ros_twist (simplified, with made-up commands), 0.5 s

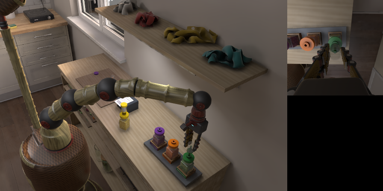R 504 -616 230, 0 1 -100, 0 -100 -1, 31. Base. Camera -174 -1080 1112, 50 63 -60, 79 -61 2

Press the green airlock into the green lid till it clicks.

twist: {linear: {x: -0.001, y: 0.000, z: -0.016}, angular: {x: 0.00, y: 0.00, z: 0.00}}
gripper: {position: 0.022}
cmd_vel: {linear: {x: 0.000, y: 0.000}, angular: {z: 0.000}}
